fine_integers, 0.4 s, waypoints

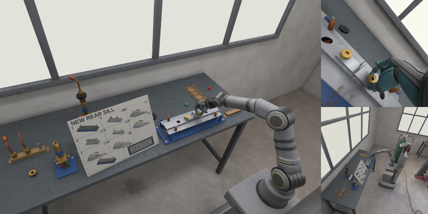R 619 47 94, 0 0 -100, 100 -2 0, 9, tips 7 24 105, 18 55 106, 6 38 59. Base. Camera -41 746 960, 63 -39 -67, -48 -88 7
61930,4728,9373,22368,22033,77,926,653,2427,10483,1837,5453,10551,551,3774,5876,0,0,0

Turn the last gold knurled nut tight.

61928,4723,9383,22378,22024,70,0,1394,2999,10327,1305,5002,10383,551,3772,5796,0,-4,0
